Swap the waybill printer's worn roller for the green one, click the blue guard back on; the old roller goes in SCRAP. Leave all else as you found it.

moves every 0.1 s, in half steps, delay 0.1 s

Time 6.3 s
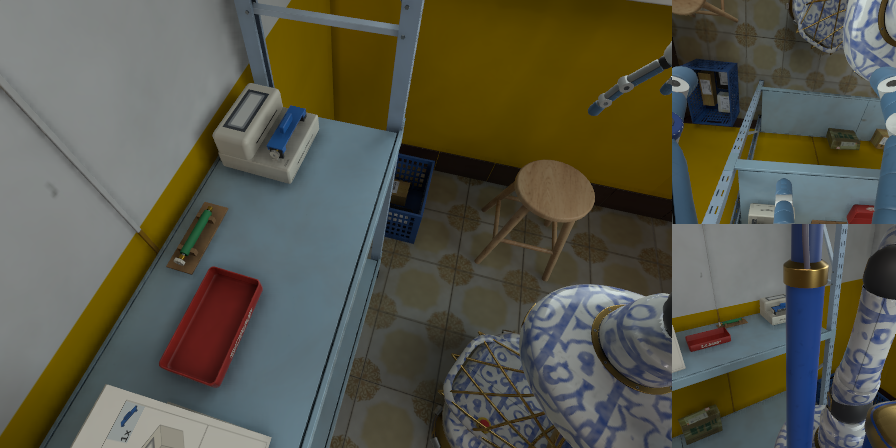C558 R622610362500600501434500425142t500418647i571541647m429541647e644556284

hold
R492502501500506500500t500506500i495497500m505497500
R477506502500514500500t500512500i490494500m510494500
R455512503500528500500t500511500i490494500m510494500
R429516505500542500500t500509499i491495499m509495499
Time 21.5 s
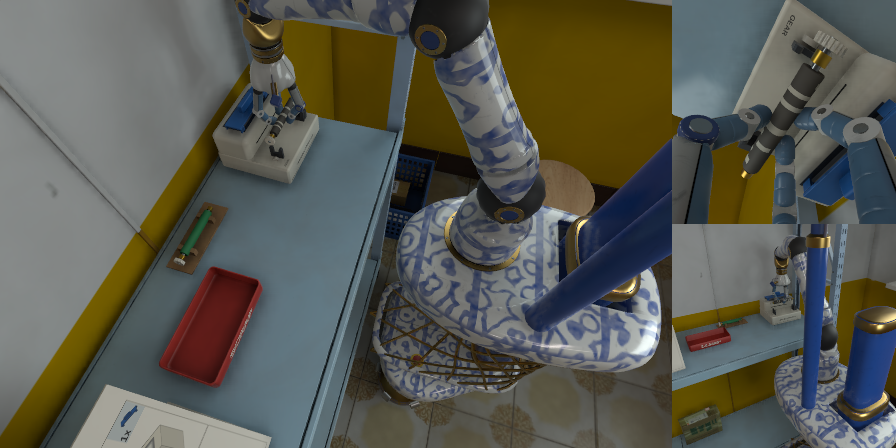C558 R466645404500600500406500534021t500480646i514509645m485510645e533568361

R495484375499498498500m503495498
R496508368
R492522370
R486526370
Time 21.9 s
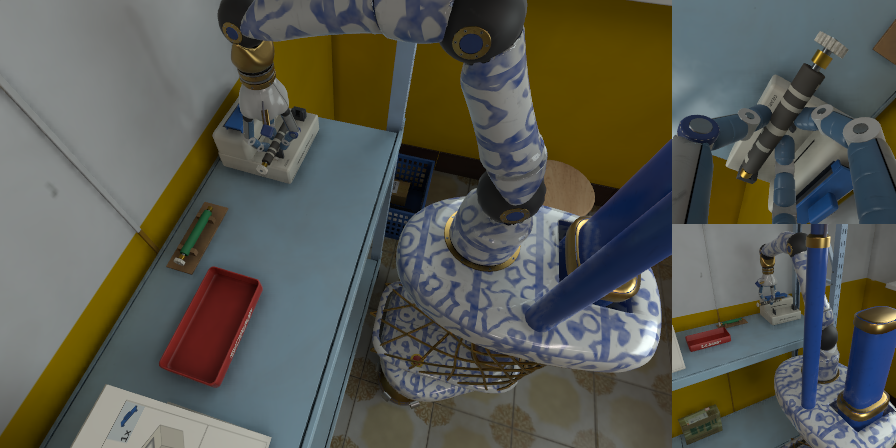C558 R465643378500600500406500533021t500480646i514509645m485509645e539563352

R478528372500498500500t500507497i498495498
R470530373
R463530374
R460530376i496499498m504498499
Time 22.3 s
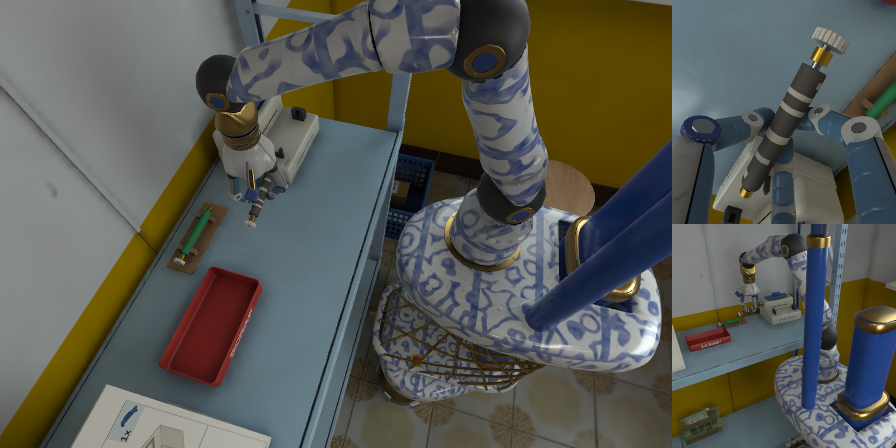C558 R460649351500600501405500532013t500485644i513506644m487506644e538564345

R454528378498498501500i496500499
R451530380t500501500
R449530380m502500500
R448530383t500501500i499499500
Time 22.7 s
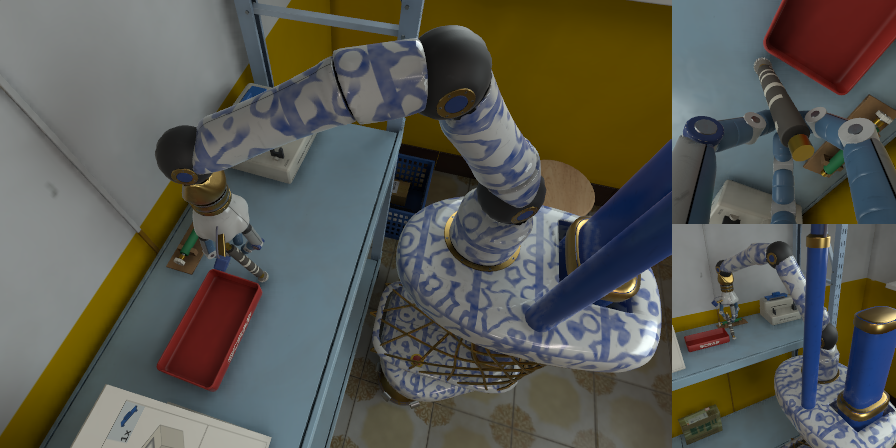C558 R448656322501600501405501531007t500487644i509506643m490505643e526572334

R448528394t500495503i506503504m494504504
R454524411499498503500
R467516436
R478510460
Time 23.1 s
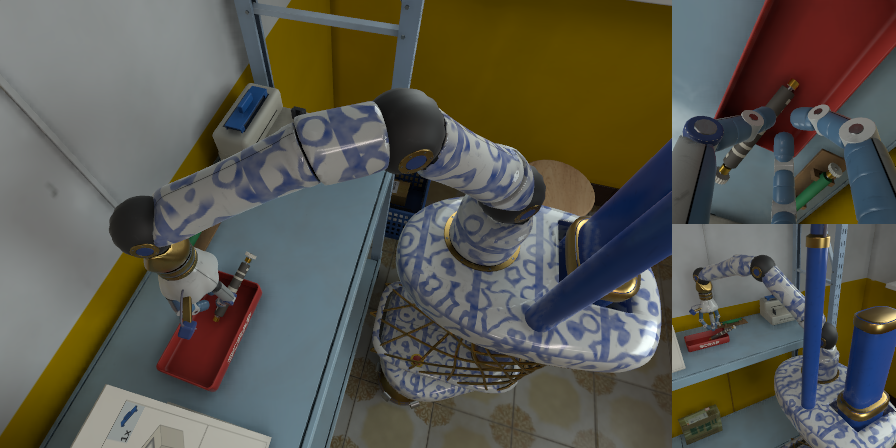C558 R439661302501600501405500531018t500482646i514508647m485508647e516583325

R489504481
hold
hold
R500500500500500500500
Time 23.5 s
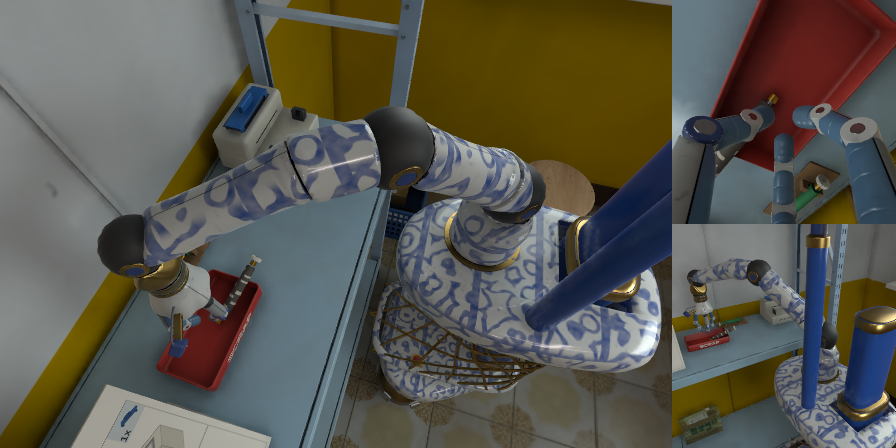C558 R438662300500600500405500531019t500482647i515509647m485509647e515585324

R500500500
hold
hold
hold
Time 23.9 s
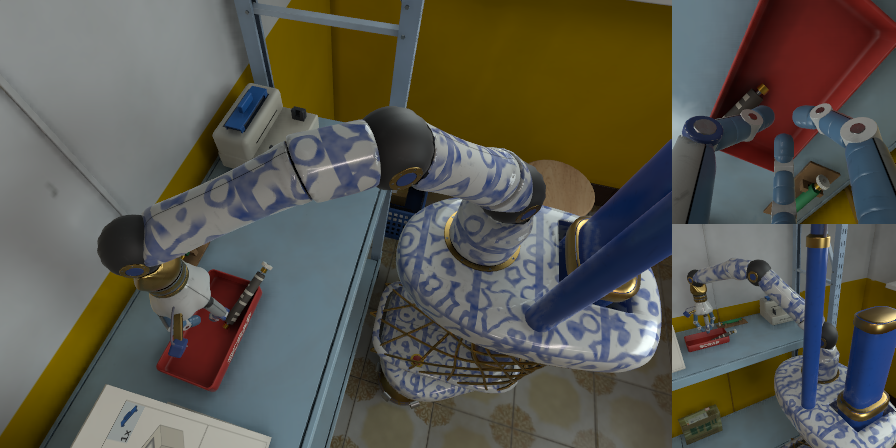C558 R438662300500600500405500531019t500482647i515509647m485509647e515585324

hold
R510498507505506496500i501501500
R521496517512512492500t500494500i506504500m494503500
R535494528521522488500t500491500i508505500m492505500
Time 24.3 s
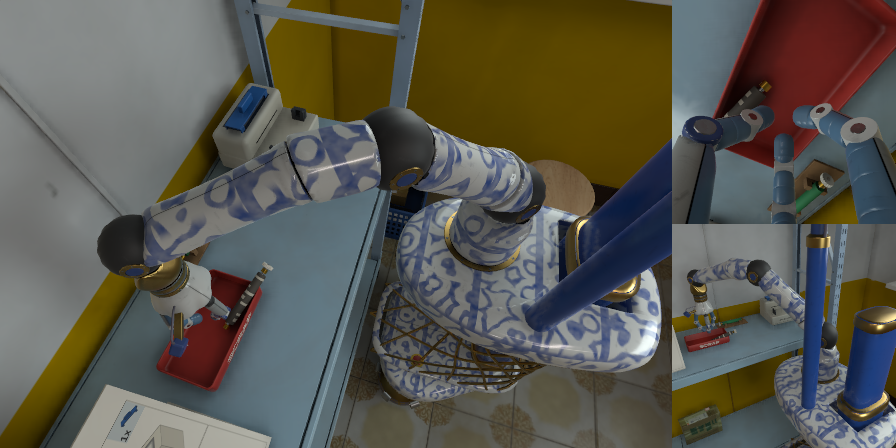C558 R440661302503600504406501535022t500481647i516510647m484509647e515585323

R548492538528530483500
R552492543532532483500
R549494542532530483500
R538494531526524489500
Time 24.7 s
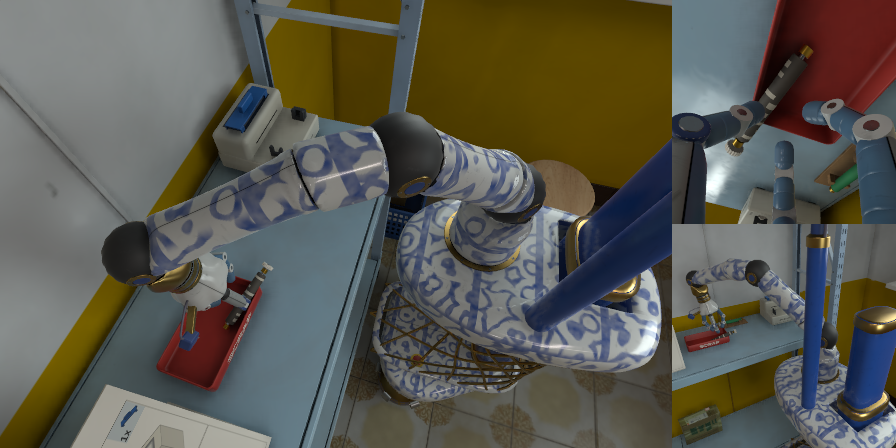C558 R450660310517596522416502554037t500473647i523513647m477514647e517585319

R527496521518516492500
R514498511511508495500
hold
hold
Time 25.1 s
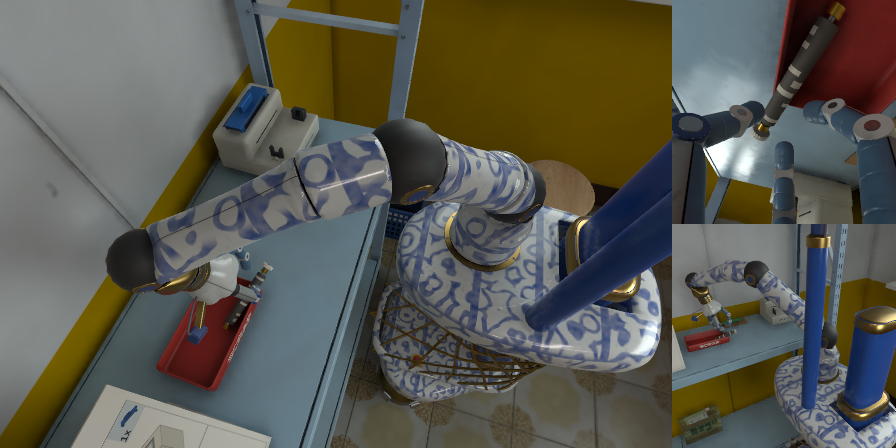C558 R454660313522593529420500561038t500473647i523514647m477514647e517585318

R504508505497500499500
R508518507495502498500
R508526512491502495500
R508532514489502496500
